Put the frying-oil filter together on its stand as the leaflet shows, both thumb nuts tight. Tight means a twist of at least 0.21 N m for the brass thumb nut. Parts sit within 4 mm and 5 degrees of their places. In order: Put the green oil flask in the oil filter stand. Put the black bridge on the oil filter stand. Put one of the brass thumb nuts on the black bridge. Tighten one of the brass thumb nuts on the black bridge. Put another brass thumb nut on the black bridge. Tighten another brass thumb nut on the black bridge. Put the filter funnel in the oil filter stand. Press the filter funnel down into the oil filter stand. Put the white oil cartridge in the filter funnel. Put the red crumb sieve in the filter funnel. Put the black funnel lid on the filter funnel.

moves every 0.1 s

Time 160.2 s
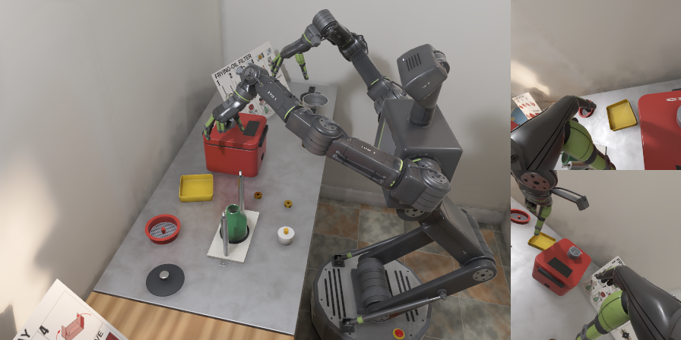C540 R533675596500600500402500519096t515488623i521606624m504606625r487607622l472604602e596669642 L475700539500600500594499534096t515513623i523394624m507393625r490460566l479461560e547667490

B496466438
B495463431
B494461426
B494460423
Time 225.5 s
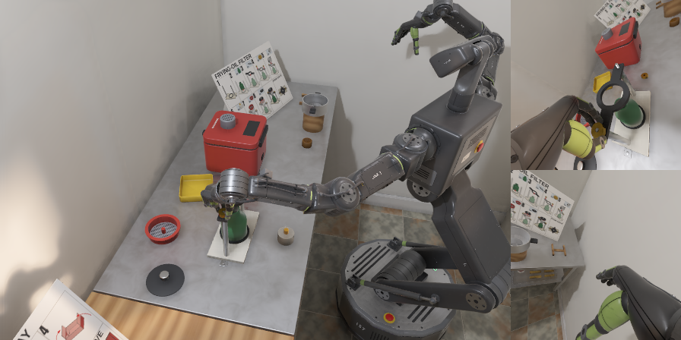C540 R651675655500600500444499583096t515488623i521606624m504606625r487607622l472604602e728670644 L480712454500600500548500413020t517471624i525436625m506435625r490457556l478458551e556688447

L499499500499517500500t499475491m499511496
L500499502499513500500
L500499502499507500500
L500498502t499474490m500511495
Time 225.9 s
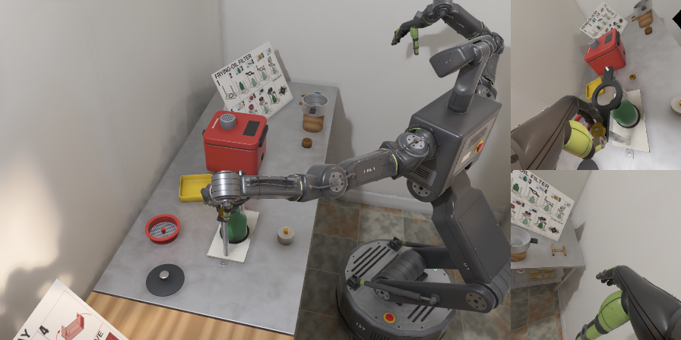C540 R651675655500600500443499582096t515488623i521606624m504606625r487607622l472604602e728669644 L480712454500600501534501406020t517471624i525437625m505436625r490457556l478458551e549684458

hold
hold
L501499501500500500500
hold
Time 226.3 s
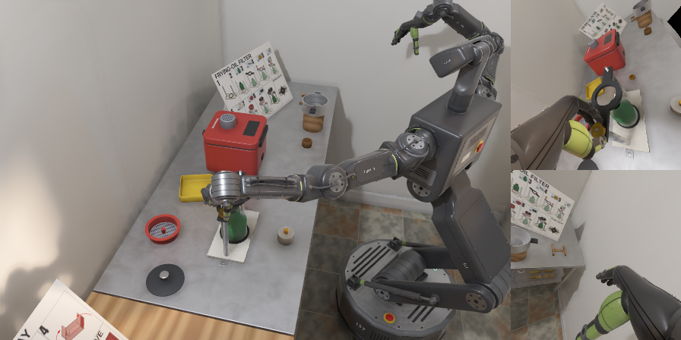C540 R651675655500600500443500582096t515488623i521606624m504606625r487607622l472604602e728670644 L480712454500600501533501406020t516471624i525437625m505435625r490457556l478458551e549684457

hold
hold
Lt499484495i498507498m501507497
Lt500497500i500501500m500501500
Lt500502500i500498500m500498500
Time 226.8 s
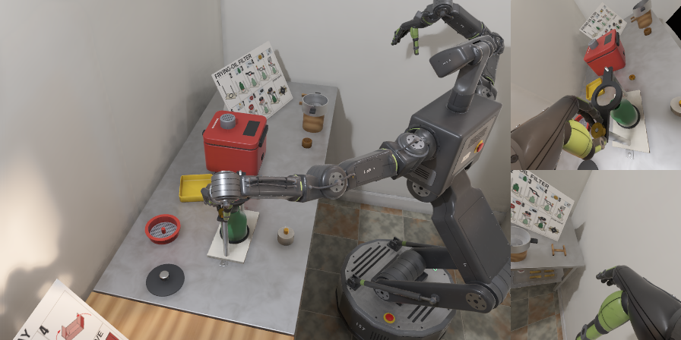C540 R651675655500600500443500582096t515488623i521606624m504606625r487607622l472604602e728670644 L480712454500600501533501406022t516473624i525436625m505435625r490457556l478458551e549684457

Lt500503500i500496500m499496500
L500499501t500506499i500493500m500493500r500501501l500501501
Li499493500r501503503
Lt499504500i499496500m501497500r500502506l501502505
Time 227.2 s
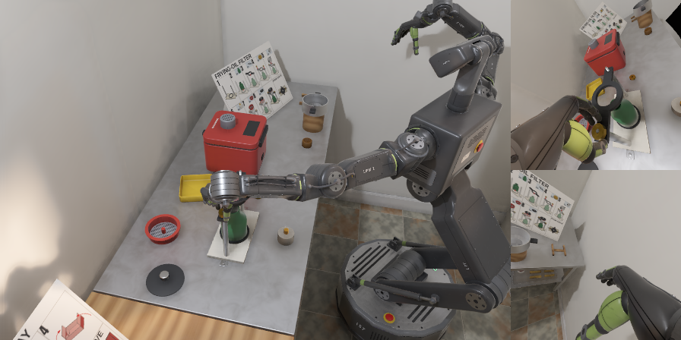C540 R651675656500600500444500583096t515488623i521606624m504606625r487607622l472604602e728670644 L479712454500600501534501406035t516479624i524429625m505428625r490460558l478459552e549683458

Lt499501500l501501503
L501498501r500500503l501501505
L499497504t500499500r500500502l500501504
L498497506499497500500r500500502l500501504
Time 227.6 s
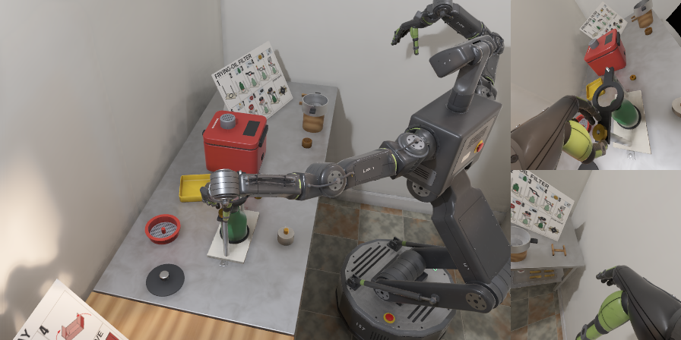C540 R651675655500600500443500582096t515488623i521606624m504606625r487607622l472604602e728670644 L479712455500600501534501406036t515479624i524428625m506428625r490460563l478461558e548683459

L501498506499492500500r500500502l500500502
L502498504500488500500r500500502
L493498501501487500500t501497500r500500502
L484498500501486500500
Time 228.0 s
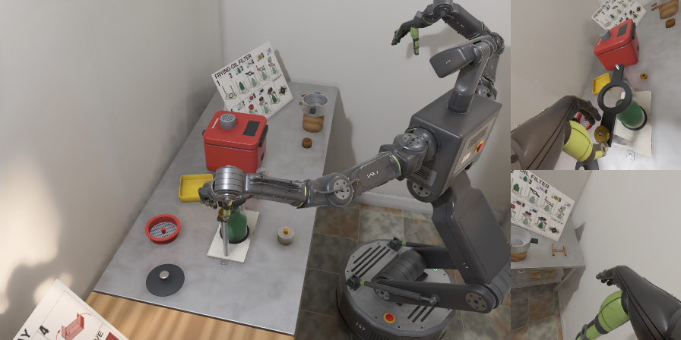C540 R651675655500600500443499582096t515488623i521606624m504606625r487607622l472604602e728670644 L477711455500600500550500414039t515482624i524428625m506428625r490460565l478461559e552688452

L480498505501486500500t500496500
L482498511500486501500t500494500
L489498516500486501500t501491500
L498498517500485501500
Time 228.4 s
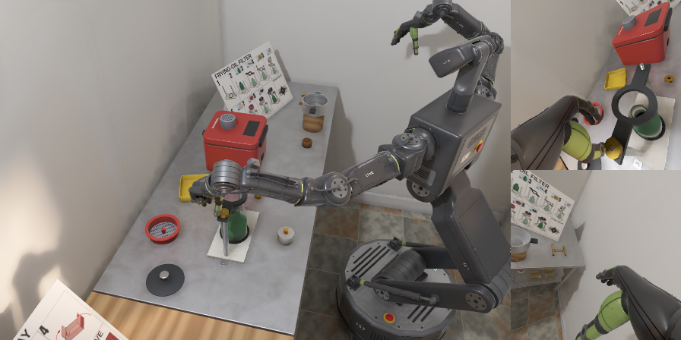C540 R650675655500600500443500582096t515488623i521606624m504606625r487607622l472604602e728670644 L470711459500600500568500426036t511479625i524428625m506428625r490460566l478461559e552688453

L508498514500486500500t505493499
L516499509500486500500t506497499
L518499499500485500500t503500500
L516499490501485500500t500503500
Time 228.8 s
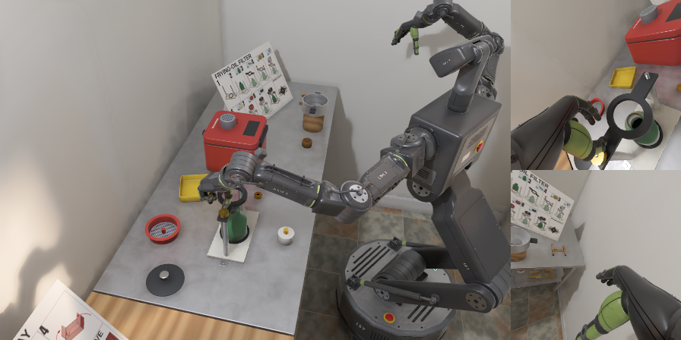C540 R651675656500600500444500583096t515488623i521606624m504606625r487607622l472604602e728670644 L476711462500600499582500443030t517473624i524428625m506428625r490460566l478461559e563687441

L509500482501486500500t499505501e517498485
L502500479501486500500t497505500
L493500478500486500500t495507501
L486500480499486500500t490508501
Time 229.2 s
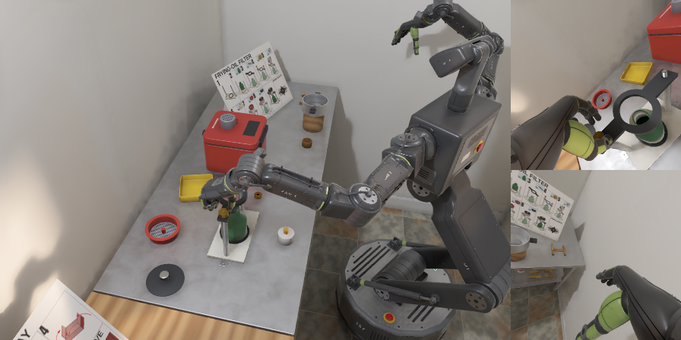C540 R651676656500600500444500583096t515488623i521606624m504606625r487607622l472604602e728670644 L476711456500600501592500461034t529478624i524428625m506428625r490460566l478461559e568686437

L481500484499485500500t486507501
L479501490499485500500t481503500
L481502497499486501500t476495499
L486501503498487501500t473486499
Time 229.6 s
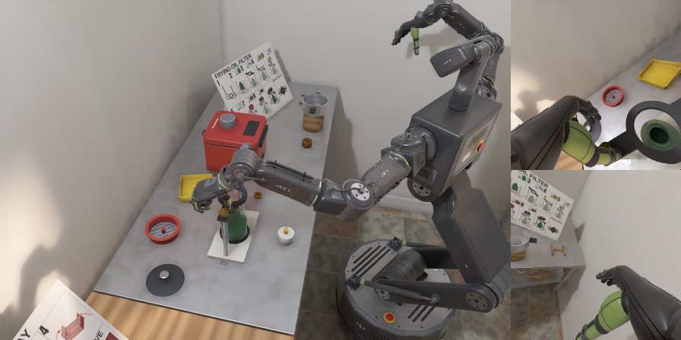C540 R651676656499600500443500582096t515488623i521606624m504606625r487607622l472604602e728670644 L470711456500600501599500483058t529501624i524428625m506428625r490460566l478461559e563687441

L495501509499487501500t473477499
L504501509499486501500t477471498
L514501503499487500500t482475496
L522499496499487500500t489485496
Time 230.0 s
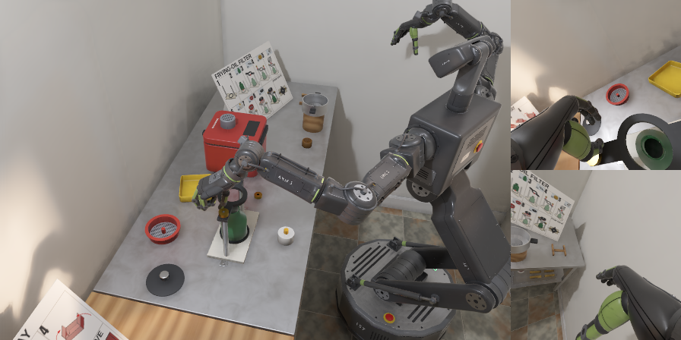C540 R650676656500600500443500582096t515488623i521606624m504606625r487607622l472604602e728670644 L473711460499600501600501504026t509469622i524428625m506428625r490460566l478461559e566685438

L524498485499487500500
L520498478500488499500t493504500
L513499481499492499500t492512502
L507500485t488516503
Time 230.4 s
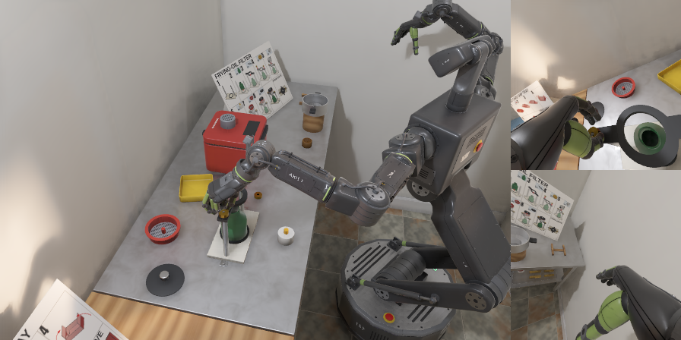C540 R651676656500600500444500583096t515488623i521606624m504606625r487607622l472604602e728670644 L479711456500600500598500518027t513470623i524428625m506428625r490460566l478461559e572683434

L502501489t489514501
Lt498508501
Lt508504501
Lt509501501
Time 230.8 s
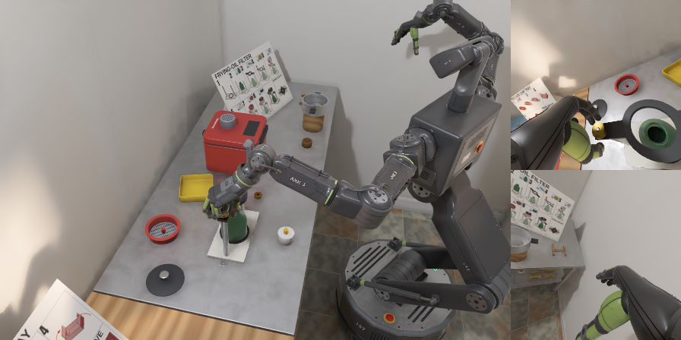C540 R650675655500600501443499582096t515488623i521606624m504606625r487607622l472604602e728670644 L479712453500600500598500518036t510479624i524428625m506428625r490460566l478461559e573682433

Lt507499500
Lt503499500
L501498501
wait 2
Lt501499500i500501500m500502500
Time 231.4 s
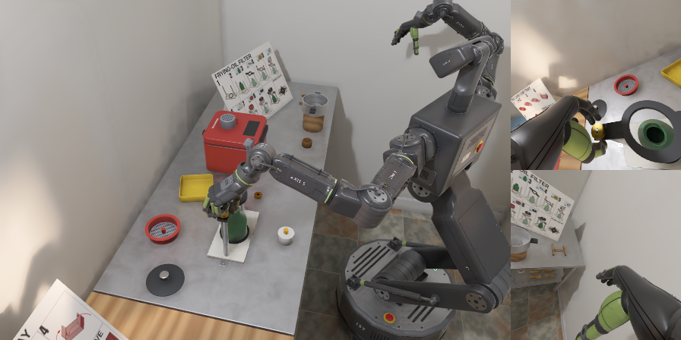C540 R651675655500600500443500582096t515488623i521606624m504606625r487607622l472604602e728670644 L479712454500600500598500518035t514478624i524428625m506428625r490460566l478461559e573682434

Lt501492500i500508500m500508500
Lt501491499i499503500m500504499r500500499
Lt500497500i500504500m500505500r500500501
L500499501t500503500i500504500m500499500
Li500503500r500500501
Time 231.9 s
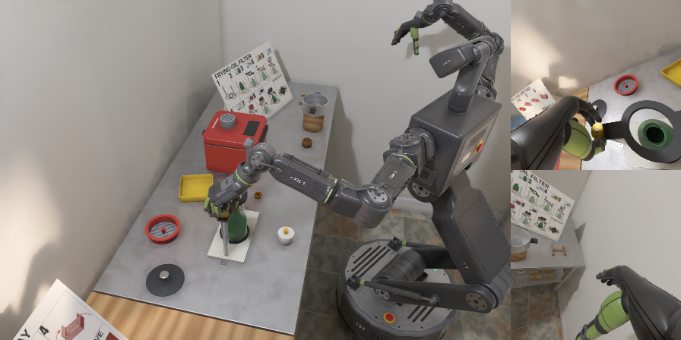C540 R651675655500600500443500582096t515488623i521606624m504606625r487607622l472604602e728670644 L479712454500600500598500518026t515474624i524434625m506433625r490460566l478461559e573682434

Li500501500
L501499501t501489498i499504499m500506499r500500498l501500499
Lt502476494i499509497m500512496r500500497l501500497
Lt503469489i498514495m500515494r500500497
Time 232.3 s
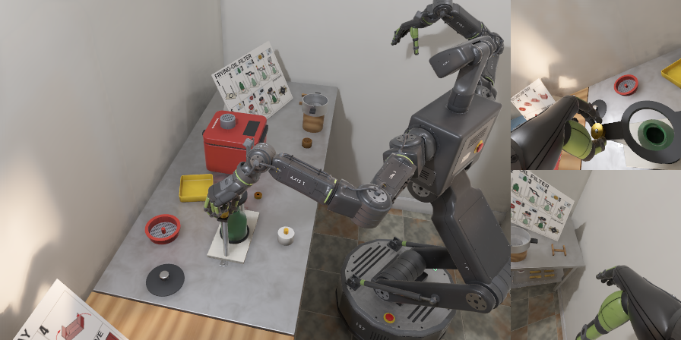C540 R651675655500600500443500582096t515488623i521606624m504606625r487607622l472604602e728670644 L479712454500600500598500518022t515473624i524436625m506434625r490460565l479461558e573682434

Lt502474491i498512496m500512495r500500497l501500497
Lt503473491i498513496m499514495r500500497
Lt503473490i498514496m499514494r500500497l500500498
Lt503472489r500500497l500500498
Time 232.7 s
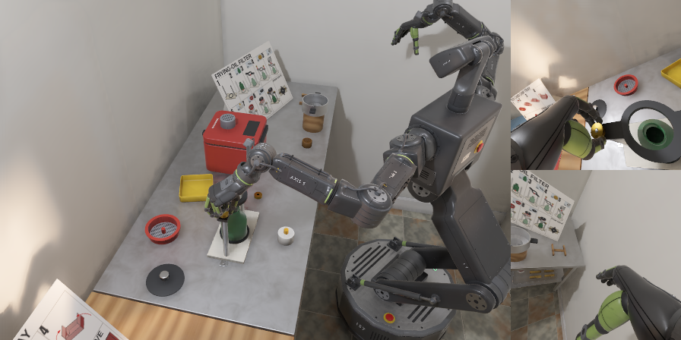C540 R651675655500600500443500582096t515488623i521606624m504606625r487607622l472604602e728670644 L479712454500600500598500518021t515472624i524437625m505435625r490460561l479461555e573682434

Lm500514494r500500497l500500498
L500499501500509500500
L500499501500521500500t503473490i497513495r500499498l500499498
L500499501500529500500
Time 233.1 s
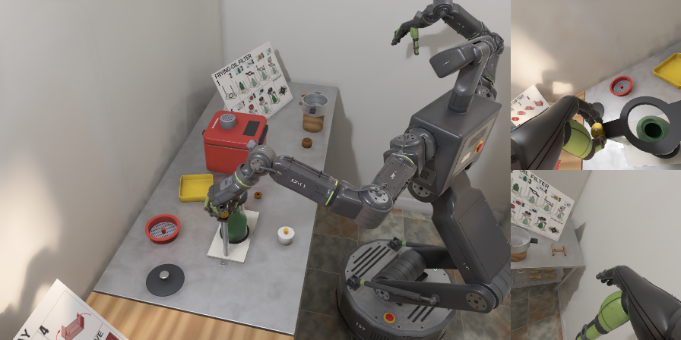C540 R651675655500600500443500582096t515488623i521606624m504606625r487607622l472604602e728670644 L479712454500600500600500503020t517471624i524437625m505435625r490460558l479460553e573683433

L500499501500533500500t500474491i498512496m500513495e498509501
L500499501500535501500r500499499l500499499
L500499501500536501500t497476491
L500499500499535500500t495477492i498509497m500510496r499499499l500499499
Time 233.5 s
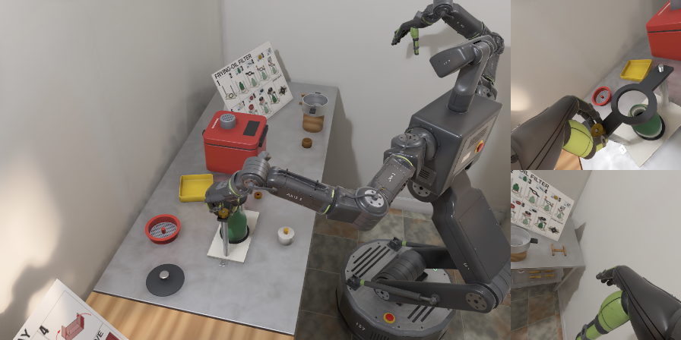C540 R651675655500600500443499582096t515488623i521606624m504606625r487607622l472604602e728670644 L479712454500600501588500453018t521471624i524438625m505437624r490459557l478459551e570686435

L500499501499533500500t494477491i498510496r499499499
L500499501500523500500t493477492r499498499
L500500501500510500500t491478492i499510497
hold
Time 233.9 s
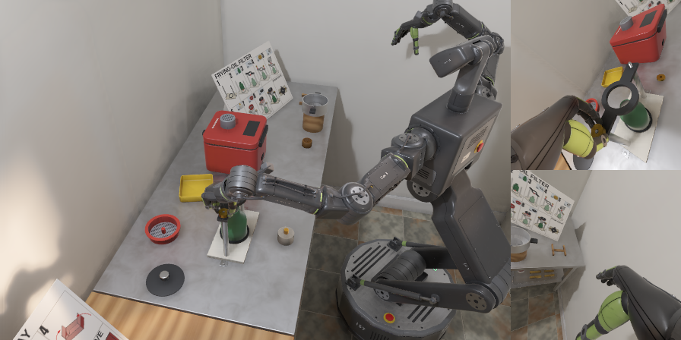C540 R651675655500600500443500582096t515488623i521606624m504606625r487607622l472604602e728670644 L480712454500600501568501427018t522471624i523438624m505438624r490457556l478458551e563688440

hold
L500499500499506500500t489478492i499509497
L500499499499512500500
L499500499499514500500t487479492m501508497
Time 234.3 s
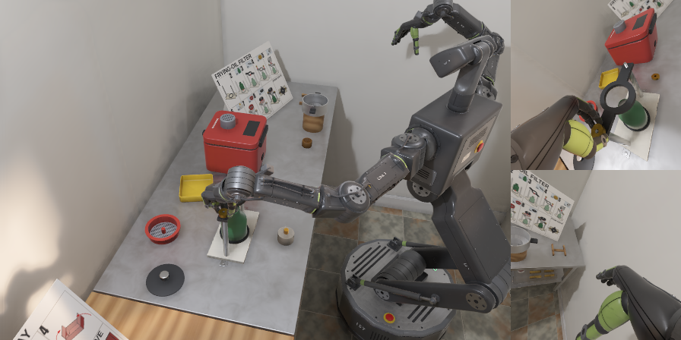C540 R651675655500600500443500582096t515488623i521606624m504606625r487607622l472604602e728670644 L480712454500600500561501421018t522470624i523438625m505438624r490457556l478458551e561688443

L499500499499514500500
L499500499499514500500t486479492i499509497
L499500500499513500500
L500500501499509500500t486480492m501508497
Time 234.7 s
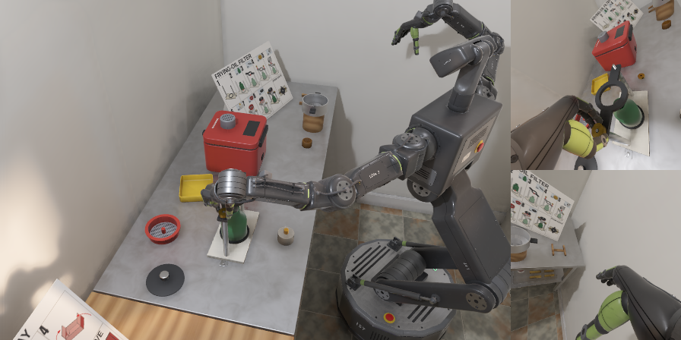C540 R651675656500600500443499582096t515488623i521606624m504606625r487607622l472604602e728670644 L479712454499600500545501411019t522470624i524437625m506437625r490457556l478458551e553688451

hold
hold
L500500500
Lt486478492
hold
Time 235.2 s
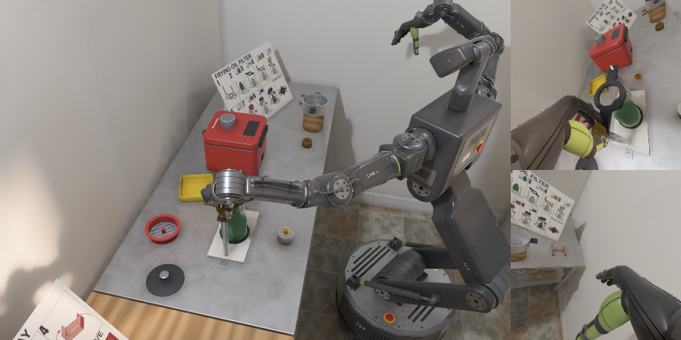C540 R651675656500600500443500582096t515488623i521606624m504606625r487607622l472604602e728670644 L479712454499600500542500409019t522471624i524437625m506437625r490457556l478458551e552688452

L499501499500505500500
L499501500500509500500
L500501501499507499500
hold
